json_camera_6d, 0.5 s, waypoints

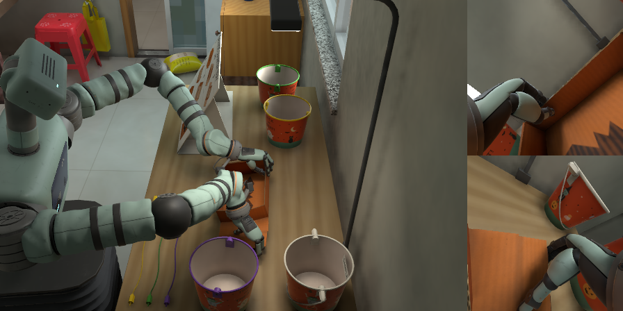R 48 256 1318, -6 74 67, 63 55 -55, 69, tips 12 -25 96, 18 57 105, 3 56 105. L 102 54 1481, 47 68 55, -88 38 28, 0, tips 13 -34 103, 18 -41 105, 5 -43 105. Base. Camera 1041, 0 -78 -63
{"right": {"position": [0.048, 0.256, 1.318], "rotation": [0.773, -0.394, 0.497, 0.631, 0.549, -0.548], "gripper": 0.069, "thumb": [0.012, -0.025, 0.096], "index": [0.018, 0.057, 0.105], "middle": [0.003, 0.056, 0.105]}, "left": {"position": [0.102, 0.054, 1.481], "rotation": [0.018, 0.621, -0.784, -0.880, 0.381, 0.282], "gripper": 0.000, "thumb": [0.013, -0.034, 0.103], "index": [0.018, -0.041, 0.105], "middle": [0.005, -0.043, 0.105]}, "base": [0.000, 0.000, 0.000]}

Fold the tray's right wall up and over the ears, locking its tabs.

{"right": {"position": [0.048, 0.239, 1.312], "rotation": [0.711, -0.438, 0.550, 0.703, 0.466, -0.537], "gripper": 0.069, "thumb": [0.011, -0.026, 0.096], "index": [0.018, 0.055, 0.106], "middle": [0.003, 0.056, 0.105]}, "left": {"position": [0.111, 0.069, 1.492], "rotation": [0.018, 0.625, -0.780, -0.932, 0.293, 0.213], "gripper": 0.000, "thumb": [0.017, -0.062, 0.087], "index": [0.015, -0.019, 0.092], "middle": [0.004, -0.032, 0.098]}, "base": [0.000, 0.000, 0.000]}
